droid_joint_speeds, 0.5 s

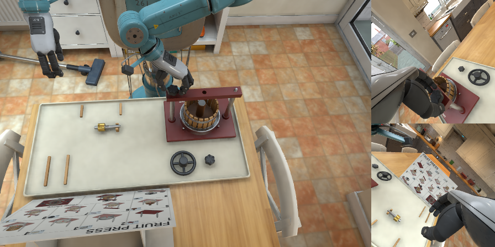R joints 103 69 -75 131 75 -88 61, 422 -269 289, 0 0 -100, 100 0 0, 39, tips 15 20 124, 22 74 126, 4 73 125. L joints 114 -3 -109 79 97 -108 154, 463 38 213, 1 -1 -100, -20 -98 1, 39, tips 15 -20 124, 21 -74 125, 4 -74 125. Torso joints 377. Base. Camera 932 -12 860, -47 10 -88, 10 99 6

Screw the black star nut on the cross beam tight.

[-0.02, 0.01, -0.01, 0.00, -0.02, 0.02, 0.00, 0.59, 0.000, 0.000, 0.000, 0.000, 0.000, 0.000, 0.000, 0.000, 0.000, -0.09, -0.13, -0.04, -0.44, 0.28, -0.16, 0.43, 0.60, 0.000, 0.000, 0.000, 0.000, 0.000, 0.000, 0.000, 0.000, 0.000, 0.006, 0.000, 0.000, 0.000]
